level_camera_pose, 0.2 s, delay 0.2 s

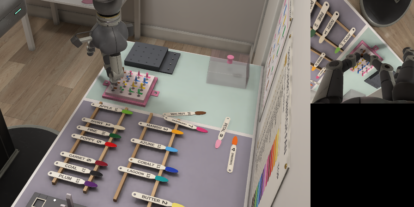R -109 656 830, -1 100 3, -40 -3 92, 6, tips 0 -17 176, 30 115 164, 0 12 178, -30 119 162. Base. Camera 739, 2 68 73, 100 -3 0
R473664458499600503460497592006t500500500i500500500m500500500r500500500 B500500500

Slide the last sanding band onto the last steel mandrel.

R472667457499600503460497592002t500501500m500498499r500501500
